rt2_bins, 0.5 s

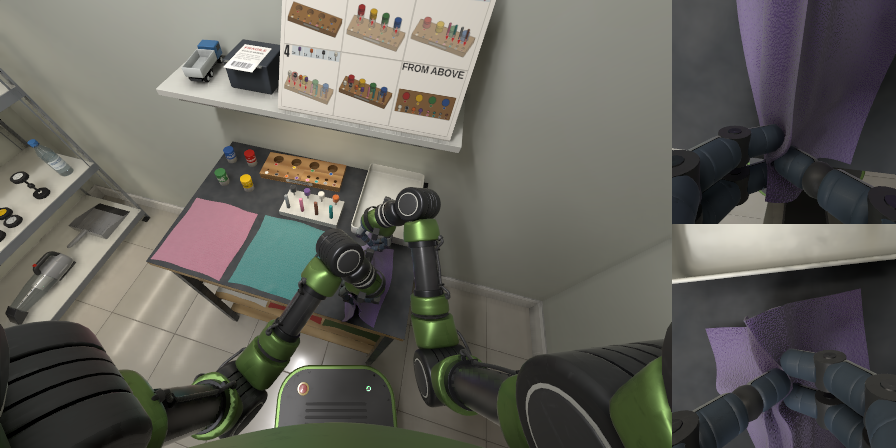R 489 -106 76, 1 2 -100, -30 -95 -2, 0, tips 0 -5 141, 12 7 144, -12 6 144. L 330 -55 76, 2 9 -100, -30 -95 -9, 0, tips 0 3 140, 12 -9 144, -12 -8 144. Base. Head 0 57. Camera 102 -1 787, 54 0 -84, 0 -100 0

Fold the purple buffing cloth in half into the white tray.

0 131 131 152 161 109 125 255 128 128 128 128 128 128 128 128 128 131 131 154 128 126 130 255 128 128 128 128 128 128 128 128 128 128 128 128 128 128
